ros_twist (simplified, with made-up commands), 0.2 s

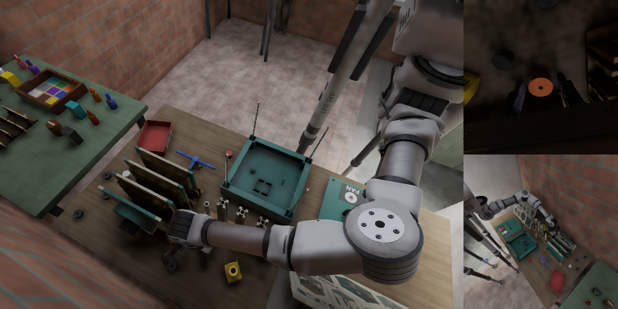R 655 -337 21, -13 2 -99, -7 -100 -1, 56. Base. Camera 767 -201 748, -50 -22 -84, -45 89 3

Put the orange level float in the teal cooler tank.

twist: {linear: {x: -0.002, y: 0.001, z: -0.015}, angular: {x: 0.01, y: 0.01, z: 0.00}}
gripper: {position: 0.034}
cmd_vel: {linear: {x: 0.000, y: 0.000}, angular: {z: 0.00}}
